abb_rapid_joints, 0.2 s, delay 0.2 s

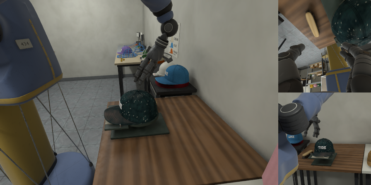R joints 115 12 -123 92 -66 50 -81, 693 25 211, -44 5 -90, -35 -93 12, 117, tips 0 -75 177, 15 65 178, -15 63 178. Torso joints 657. Base. Camera 723 -714 469, -7 90 -42, 100 7 -3
MoveAbsJ [115.4,11.9,-122.5,91.9,-65.8,49.9,-81.0], vmax, fine, tool0;
g_MoveTo 116.5;
Set_thumb [0.0,-75.0,177.1];
Set_index [15.2,64.8,178.4];
Set_middle [-15.2,63.2,178.1];
Set_torso [657.0];
Set_base [0.0,0.0,0.0];

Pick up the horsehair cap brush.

MoveAbsJ [110.7,4.2,-127.9,82.0,-62.6,58.7,-99.5], vmax, fine, tool0;
g_MoveTo 86.6;
Set_thumb [0.0,-60.7,177.2];
Set_index [15.2,47.1,178.4];
Set_middle [-15.2,44.2,178.1];
